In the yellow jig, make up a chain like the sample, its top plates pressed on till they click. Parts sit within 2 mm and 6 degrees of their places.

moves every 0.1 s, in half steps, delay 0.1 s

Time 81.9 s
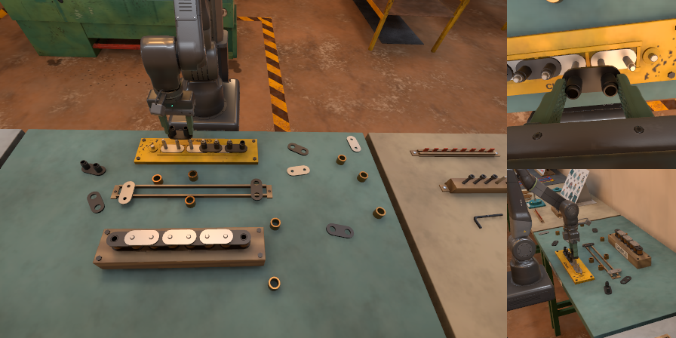C553 R451636379499600500400499497057e460506437

hold
hold
R500506500
R500514502
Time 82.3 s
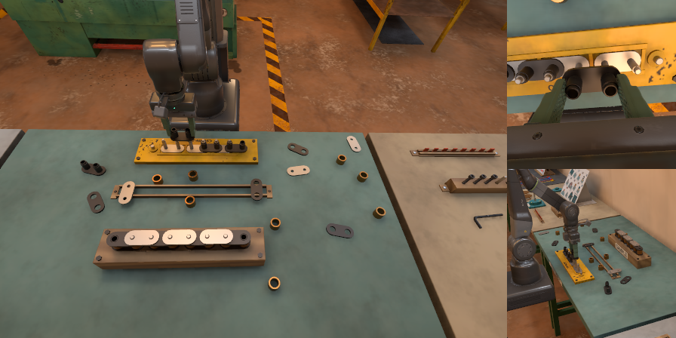C553 R452637378500600500400500497057e460506436

R500518502
R500516500
R500516500
R500514500
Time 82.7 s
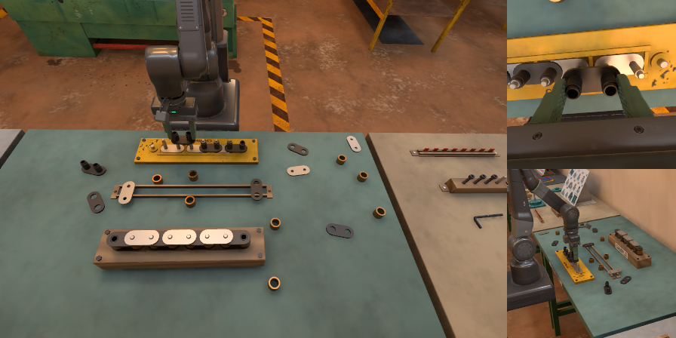C553 R452640378500600500400500497057e461507432

R500508500
hold
hold
R500512500
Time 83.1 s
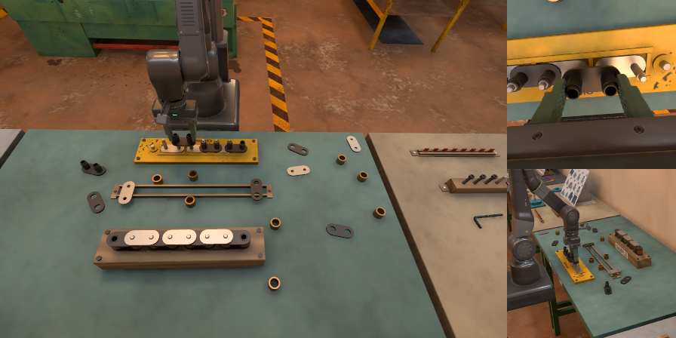C553 R452642378500600500400500497057e461507429

R500524500
R500526500
R500520500
R500516502
